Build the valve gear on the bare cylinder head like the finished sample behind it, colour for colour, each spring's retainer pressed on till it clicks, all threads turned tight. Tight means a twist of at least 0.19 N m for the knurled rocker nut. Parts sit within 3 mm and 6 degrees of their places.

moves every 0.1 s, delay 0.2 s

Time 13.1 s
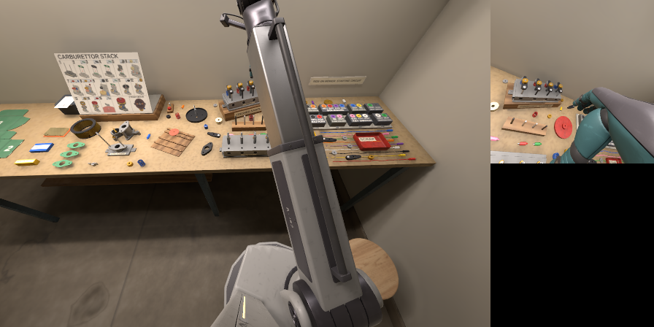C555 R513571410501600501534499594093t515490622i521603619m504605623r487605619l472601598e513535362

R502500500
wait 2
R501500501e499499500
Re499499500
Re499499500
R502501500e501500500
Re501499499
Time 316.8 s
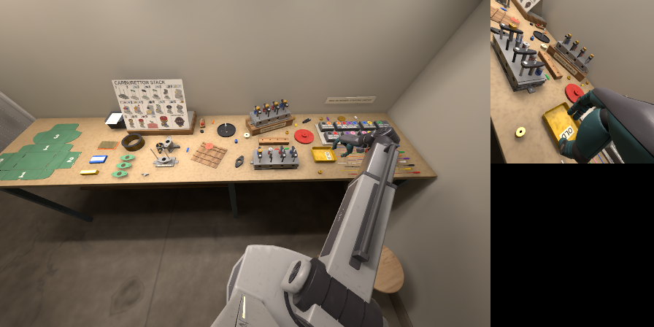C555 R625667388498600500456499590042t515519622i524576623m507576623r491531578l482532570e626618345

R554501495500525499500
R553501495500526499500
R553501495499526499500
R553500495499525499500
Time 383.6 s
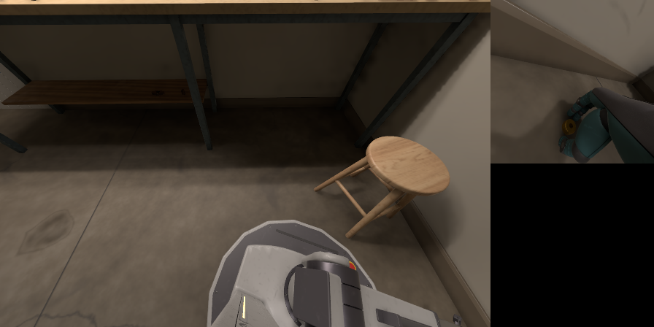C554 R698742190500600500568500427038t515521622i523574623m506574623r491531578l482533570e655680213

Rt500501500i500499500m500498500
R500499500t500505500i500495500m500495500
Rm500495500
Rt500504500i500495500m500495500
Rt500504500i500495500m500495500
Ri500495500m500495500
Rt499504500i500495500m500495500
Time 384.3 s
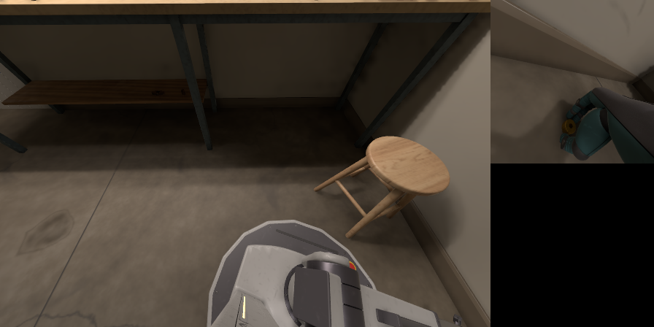C554 R698742190500600500568500427027t516526622i523568623m506568623r491531578l482533570e655680213

Rt499504500i500495499m500494500
Rt500499500i500495499m500499500
Rt500501499i501500500m500498499
Rt501508498i500499500m500496498r500500498l501500499
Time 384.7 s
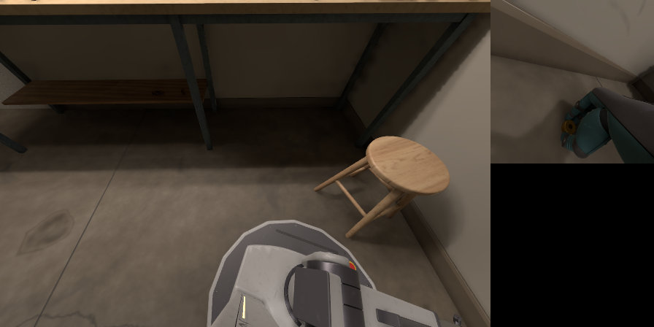C554 R698742190500600500568500427019t515528622i523562623m506563624r491531578l482533570e655680213

Rt501515496i499496499m500493497r500499496l501499497
R500499500500499500500t502517495i498493499m500492497r500499496l502499496
Rt501515495r500499496l502499496
Ri499492498m499491496r500499496l502500496
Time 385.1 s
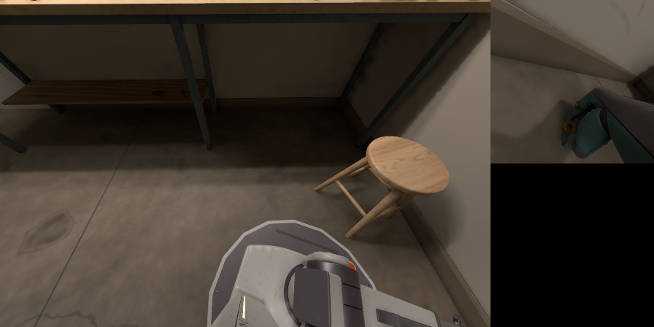C554 R698742190500600500568500427018t515530622i524562623m506563623r491531577l482532569e655680213

Rr500499496l501499496
Rr500499496l501499496
Rm500492497r500499496l500499496
Rt501515495r500499496
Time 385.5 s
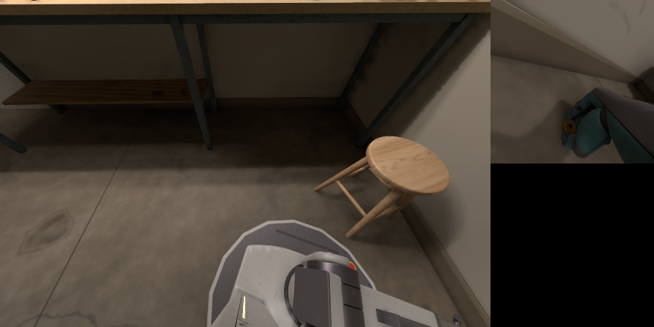C554 R698742190500600500569500428017t515530622i524562623m506562623r492529572l483531563e655680213

Rr500499496l500500497
Rr500500496
R500498501
R500492501r500500497l501501499
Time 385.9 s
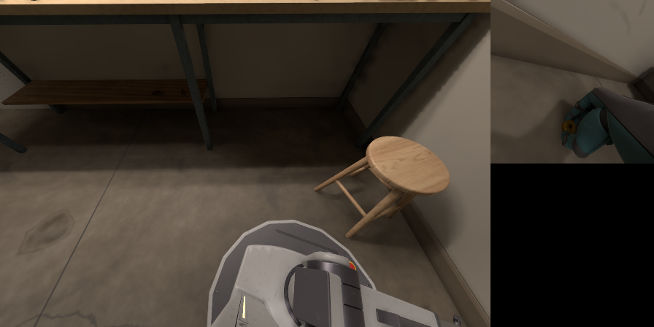C554 R698742190500600500569500428017t515530622i524562623m506562623r492528567l483530558e655680213

R500485500
R499475501
R499465503r500501498
R498455506
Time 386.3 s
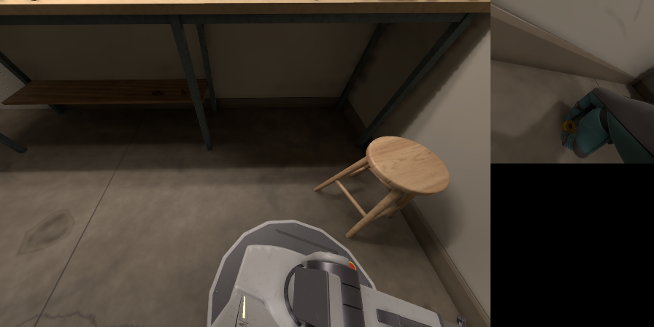C554 R698738190499600500569500428017t515530622i524562623m506562623r492528565l484531557e655677213

R497448509500499500500
R497446512500498500500
R497446512
R496446512500498500500
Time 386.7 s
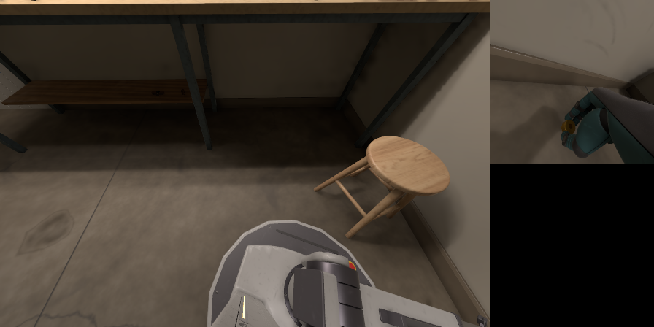C554 R697720192500600500569500428017t515530622i524562623m506562623r492529565l484531556e652660216

R496447512
R496446512500499500500
R497447512500498500500
R497447512
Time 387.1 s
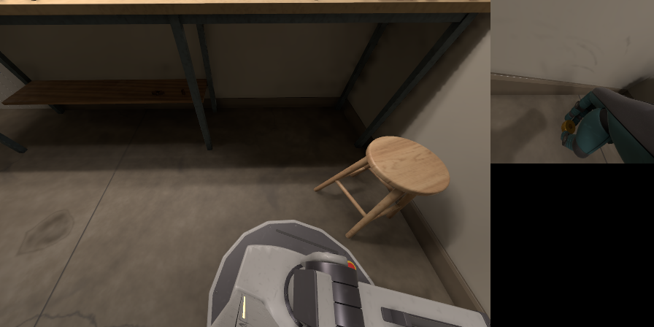C554 R695693198500600500571500430017t515530622i524562623m506562623r492529565l484531556e649640220

R497450511500499500500
R497460509500499500500
R498471507500499500500
R499485504
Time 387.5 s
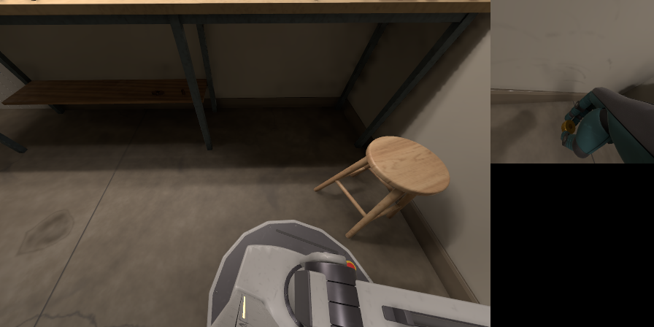C554 R693670203500600500572500431017t515530622i524562623m506562623r492529565l484531556e646621224

hold
R500500500
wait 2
R500499500
R500496501e500496500
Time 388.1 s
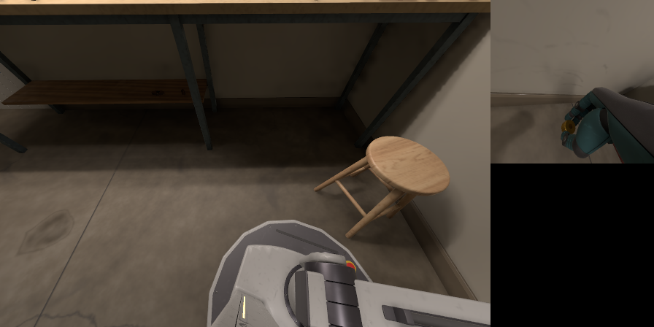C554 R693665204500600500573500432017t515530622i524562623m506562623r492529565l484531556e645615225

R500492501
R500489500e500489499
R500486500e500486499
R500482500e500482500
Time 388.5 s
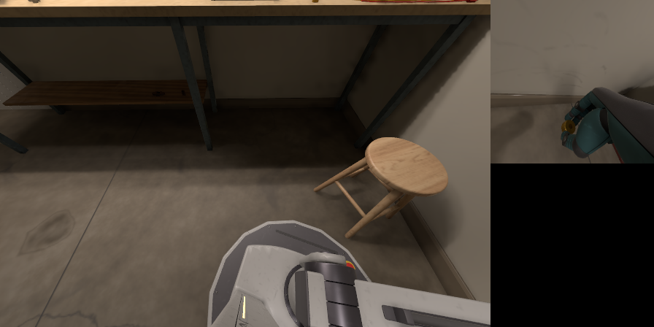C554 R695666205500600500573500432017t515530622i524562623m506562623r492529565l484531556e648617226

R500479501e500480500
R500476501e500477500
R500475500t500515495i499493499e500476499
R500474500e500475499
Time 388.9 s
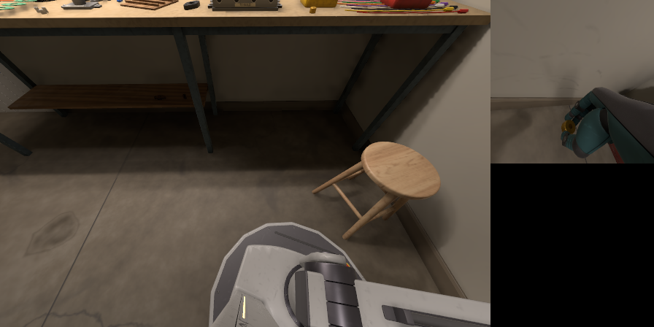C555 R695667206500600500573500432017t515530622i524562623m506562623r492529565l484531556e647619227

R500476500e500477500
R500479501e500480500
R500482501e500482500
R500481501e500481499
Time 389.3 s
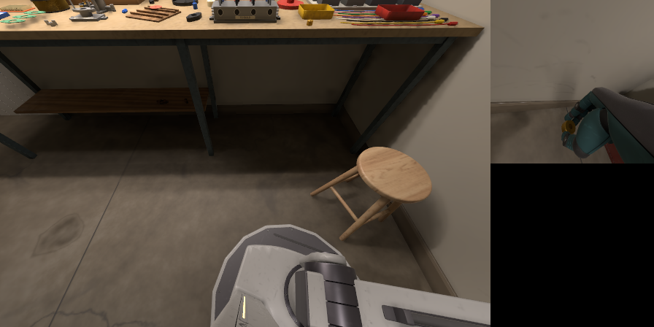C554 R695663203500600500573500431017t514530622i524561623m506563623r492529565l484531556e648615224

R500479500e500479499
R500477500e500477499
R500476500e500476499
R500478501e500479500
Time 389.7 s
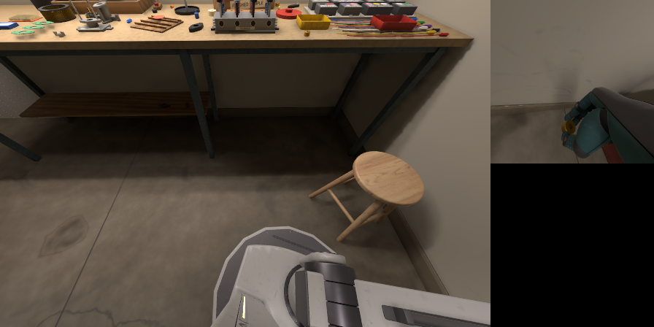C555 R690666202500600500573500431017t514530622i524561623m506563623r492529565l484531556e643617223

R500481501e500482500
R500484501e500484499
R500481500e500481499
R500477500e500478499
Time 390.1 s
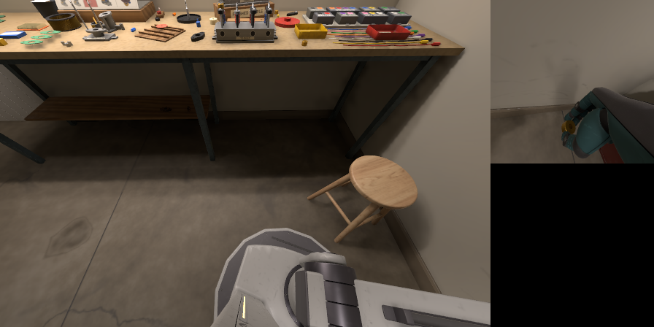C554 R696663204500600500573500432017t514530622i524561623m506563623r492529565l484531556e649615225

R500480501e500481499
R500484501t503515495e500484500
R500483500e500483499
R500481500e500481499
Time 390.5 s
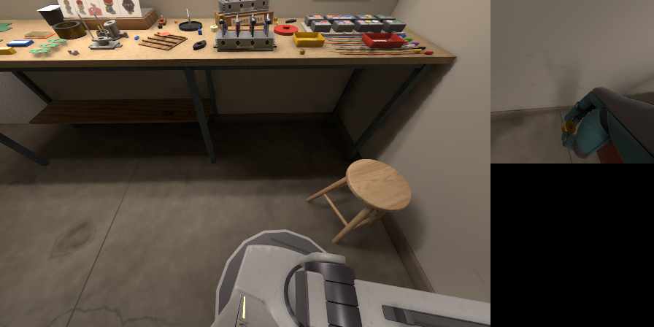C555 R695665204500600500573500432017t514530622i524561623m506563623r492529565l484531556e648616224

R500479501e500479500
R500478501e500478500
R500477501e500477499
R500477501e500478499
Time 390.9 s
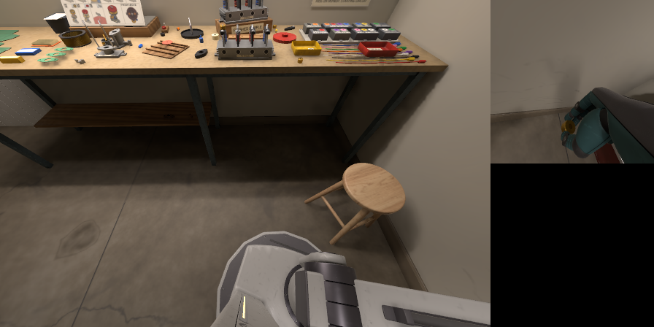C554 R696664204500600500573500431017t515530622i524561623m506562623r492529565l484531556e649615225

R500479501e500480499
R500482500e499482499
R500479500e499479499
R500478501e500478499
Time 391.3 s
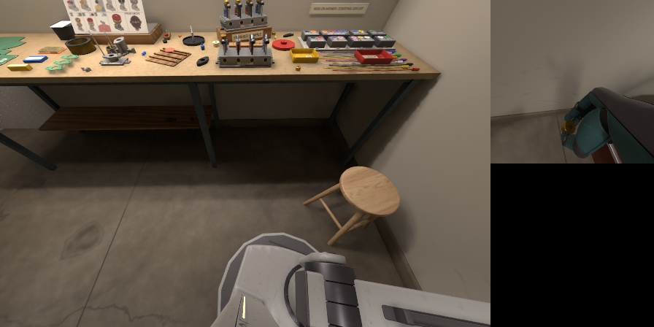C555 R694664203500600500573500431017t515530622i524561623m506562623r492529565l484531556e647616224

R500477501e499478500
R500480501e499481499
R500483501e499483499
R500483501e499482499
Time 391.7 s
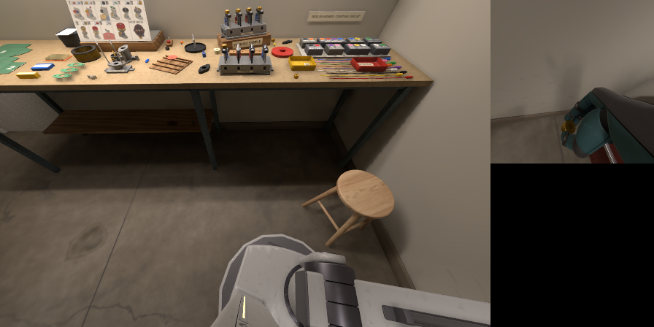C554 R695664205500600500573500432017t515530622i524561623m506562623r492529565l484531556e648615225

R500481500e499481499
R499483500e499483499
R499487501e499486499
R500490501
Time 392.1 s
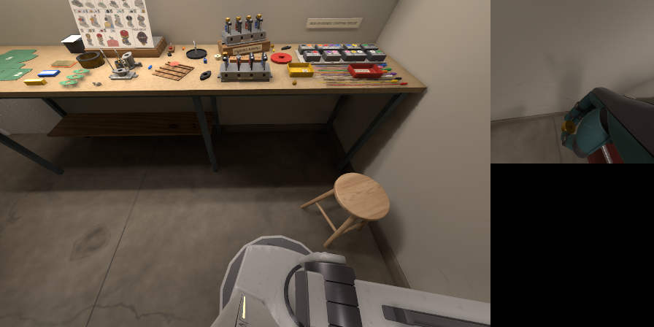C554 R695661202500600500573500431017t515530622i524561623m506562623r492529565l484531556e648613224

R500494501
hold
hold
Rt501516495m500493498
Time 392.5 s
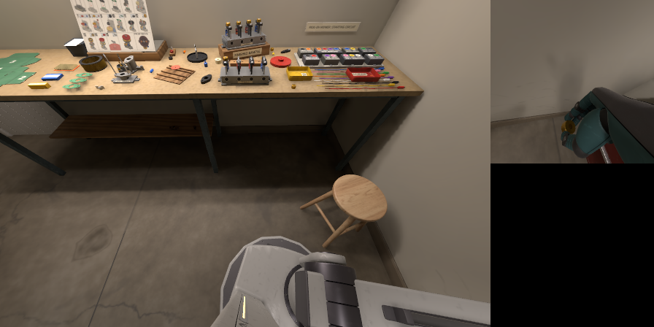C555 R693667199500600500573500431017t515530622i524561623m506562623r492529565l484531556e646618220

hold
hold
hold
R500497501e500497499
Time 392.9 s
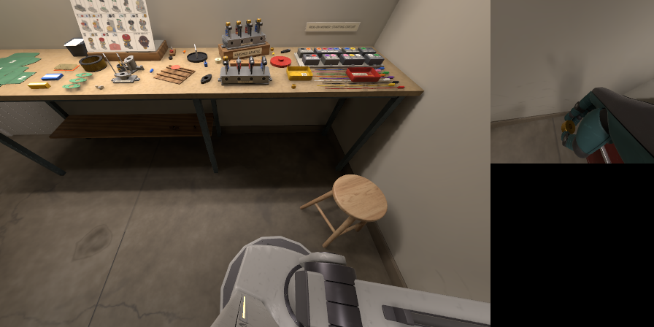C555 R693667199500600500573500431017t515530622i524561623m507563623r492529565l484531556e646617220

R500493501e500493499
R500489501e499489499
R500486500e500487499
R500483500e500484499
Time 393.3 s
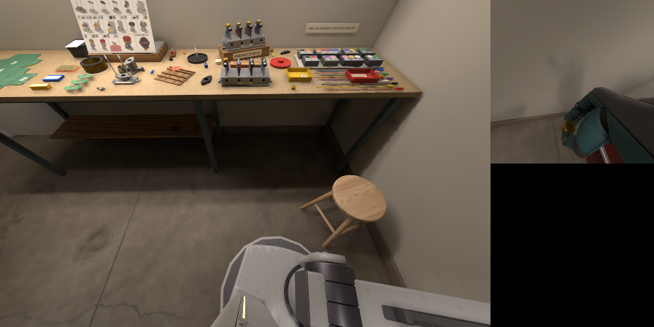C554 R696664203500600500573500431017t514530622i524561623m507563624r492529565l484531556e649615224

R500480501e500481499
R500476501e500477500
R500476501e500477500
R500478501e500479499
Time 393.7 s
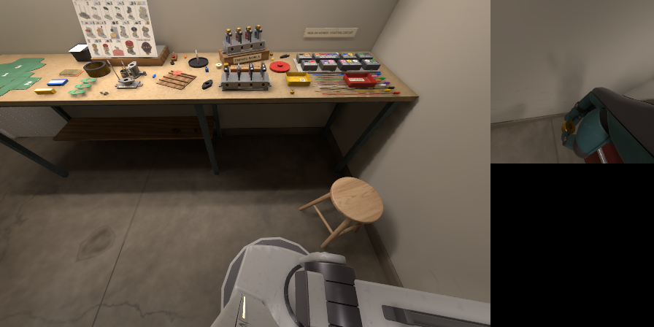C556 R695666203500600500573500432017t514530622i524561623m507563624r492529565l484531556e648617224

R500482501e500482499
R500480501t503515495m499492497e499480499
R500477501e500477499
R500476501e500477499
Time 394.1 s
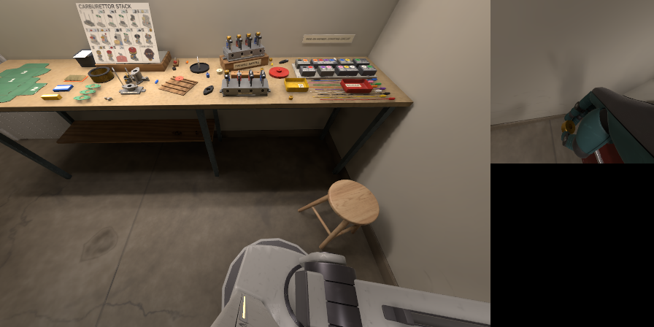C555 R694667204500600500573500432017t514530622i524561623m507563624r492529565l484531556e646617225

R500479501e500479499
R500479501t502513496i499495499m500494498e500479499
R500478501t501511496i499496499m500495498r499500498e500478499
R500477501e499478499
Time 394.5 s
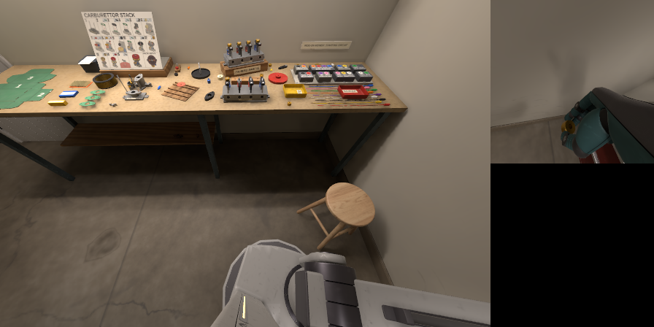C554 R696668204500600500573500432017t515530622i524561623m506562624r492529565l484531556e649619224

R500481501e499481499
R500480501r500500498e499480499
R500477501e499478499
R499480501e499480499
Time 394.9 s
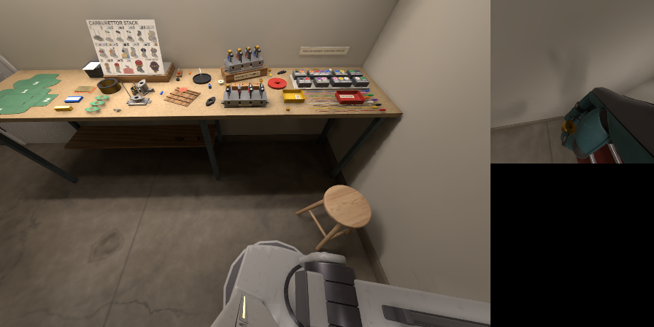C555 R695662209500600500573500432017t515530622i524561623m506562624r492529564l483531556e648613230

R499480501e499480499
R500478500e500478499
R500477501e500478499
R500480501e500481499
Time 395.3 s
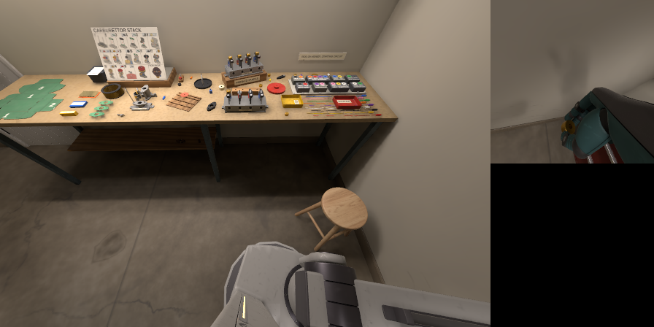C555 R697665203500600500573500432017t515530622i524561623m506562623r492529564l483531556e650616224

R500484501e500484499
R500481501e500481499
R500478501e500479499
R500482501e500482499
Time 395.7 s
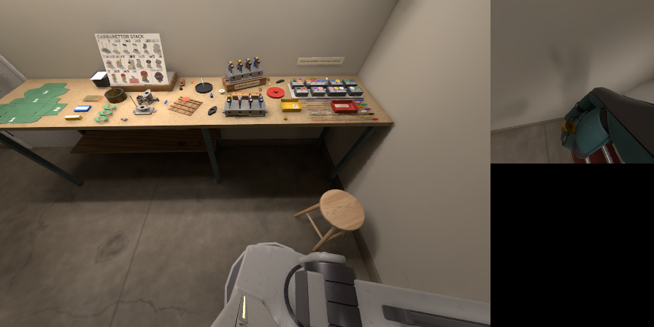C555 R694664205500600500573500432017t515530622i524561623m506562623r492529564l483531556e647616226

R500481501e500481499
R500478501e500479499
R500481501e500481499
R500481501e500481499
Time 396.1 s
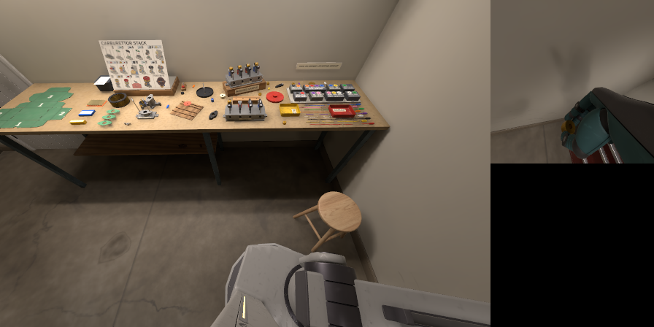C555 R697666208500600500573500432017t515530622i524561623m506562623r492529564l483531556e649616229

R500478501e499478499
R500478501t500511497l500500501e499478499
R500477501e499478499
R500480501e499481499
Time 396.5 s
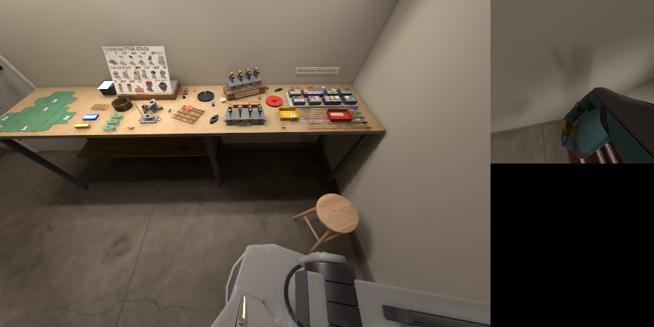C554 R696663204500600500573500432017t515530622i524561623m506562623r492529564l483531556e648615225

R499482501e499483499
R499484501e499484500
R500487502e500486500
R500490502e501489500
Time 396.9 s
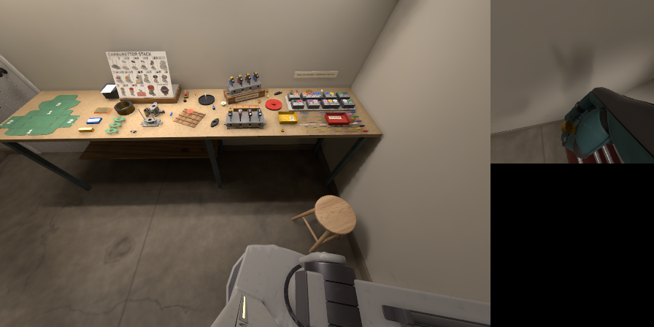C554 R699662209500600500573500432017t515530622i524561623m506563624r492529564l483531556e651614230

R500492501
Re500496499
hold
hold
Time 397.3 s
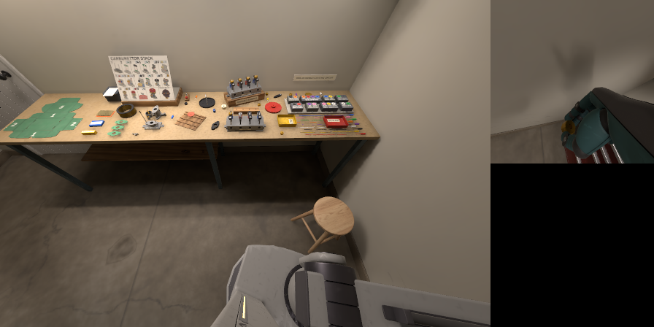C554 R696665204500600500573500432017t515530622i524561623m506563624r492529564l483531556e648616225

hold
hold
R500494504
R502489508500499500500
R505491519500493500500
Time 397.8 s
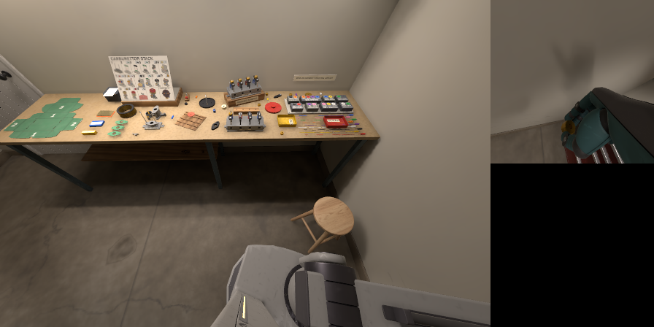C554 R696665204500600500573500432017t515530622i524561623m506563624r492529564l483531556e648616225

R508496531500487500500
R510499544500482500500
R512500551500479500500
R512500555501477500500t502513496i499495499m500493497
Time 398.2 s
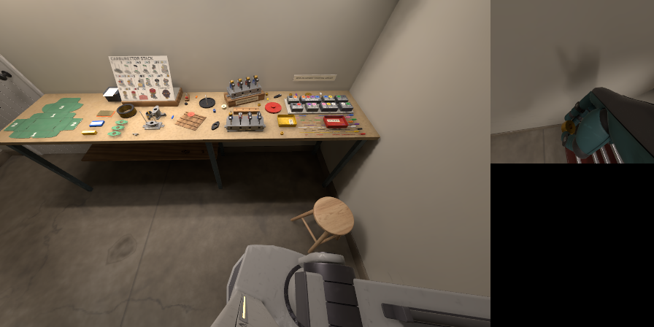C554 R698662212500600500580500439017t515530622i524561623m506563624r492529564l483531556e649613230

R510500554501477500500t502515496i499494499m500492497
R509500555501477499500t502515495
R508500555501477499500
R507500556501476500500
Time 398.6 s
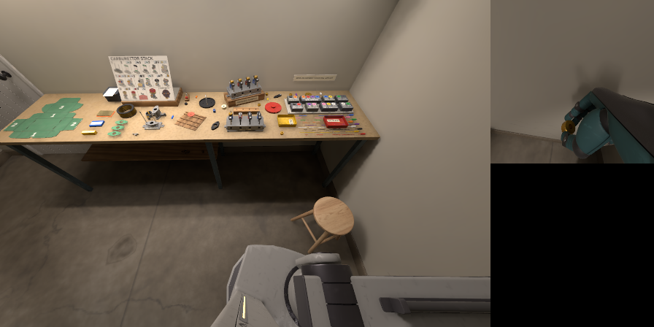C554 R703663235499600499595500469017t515530622i524561623m506562623r492529564l483531556e651613241

R506500556501476500500
R504500556501476500500
R503500556501476500500
R501500555501477500500
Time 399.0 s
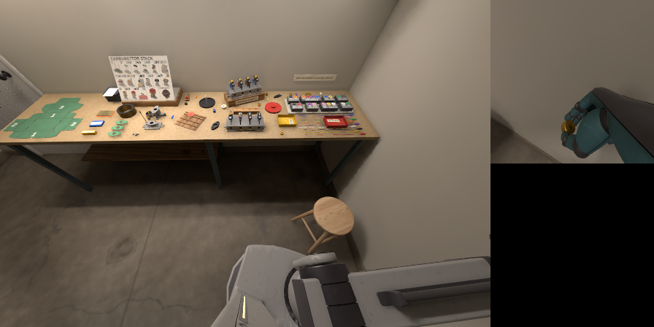C554 R706663259500600499600500504017t515530622i524561623m506563623r492529564l483531556e654614252

R499500557501477500500
R497500556501477500500
R495500556502476500500
R493500555502476500500
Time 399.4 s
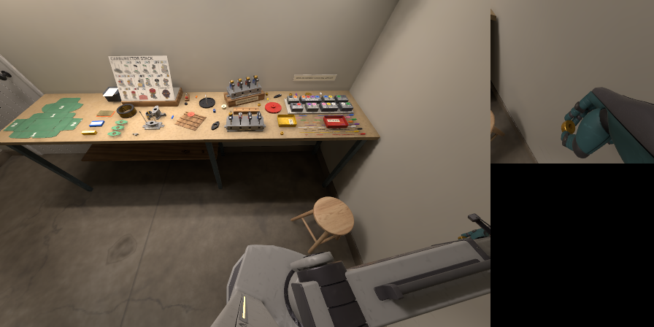C554 R707663283500600499592500538017t515530622i524561623m506563623r492529564l483531556e658614265

R490500556501476500500
R487500554501477500500
R485500554501477500500
R483500553501477500500
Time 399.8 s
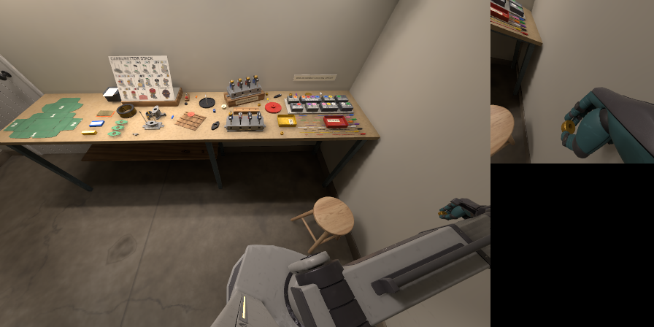C555 R703665307500600499573500569017t515530622i524561623m506563623r492529564l483531556e661616278

R480501552501477500500
R476501550501477501500
R473500549501476501500
R471500547501476500500
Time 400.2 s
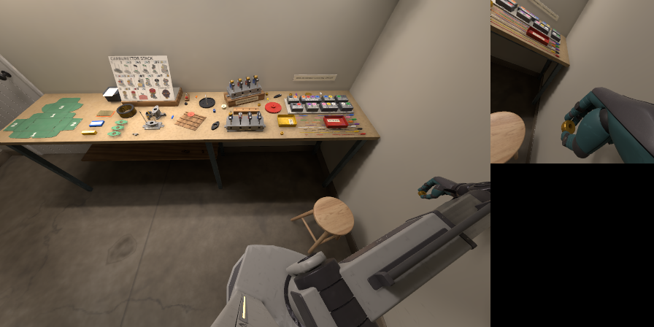C555 R695665330501600500545500589017t515530622i524561623m506563623r492529564l483531556e663616293

R468501546501477500500
R465501543500477501500
R462500540500476501500
R460500538501477501500
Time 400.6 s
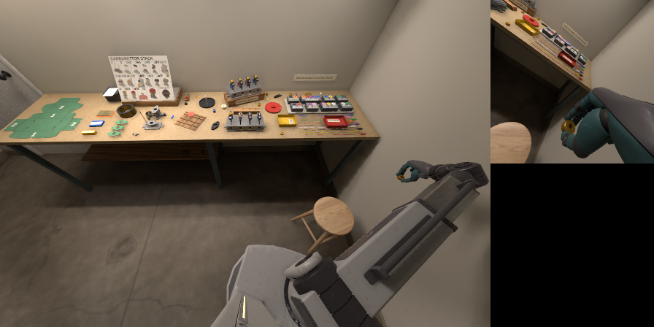C555 R682666350501600500511500599017t515530622i524561623m506563623r492529564l483531556e661616310

R459500536501477501500
R456501534501476500500
R455501531500477500500
R454501528500477501500
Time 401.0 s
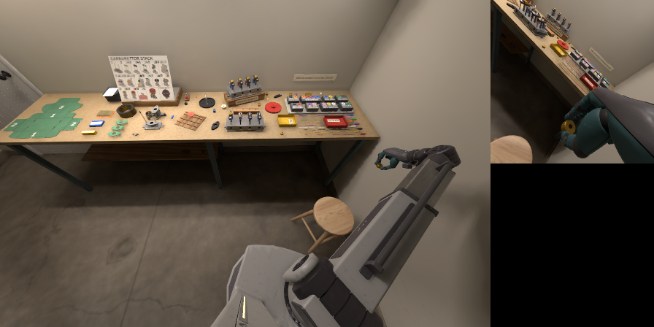C555 R665666367501600500475500597017t515530622i524561623m506563623r492529564l483531556e655616326

R452500527500477501500
R450500525500477501500
R450501522500477501500
R450501519500477501500
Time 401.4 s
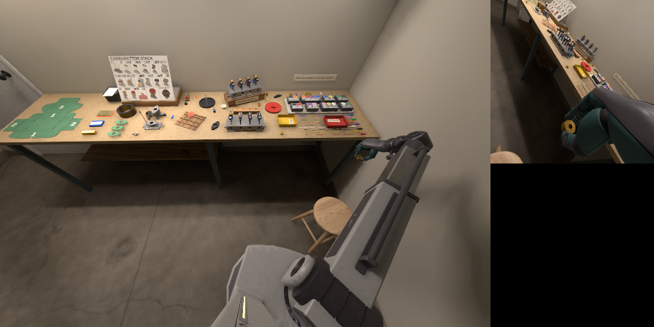C555 R644666379501600500443500582017t515530622i524561623m506563623r492529564l483531556e645617341

R449500518500477501500
R449500517500477501500
R448501515500477501500
R447501513500477501500
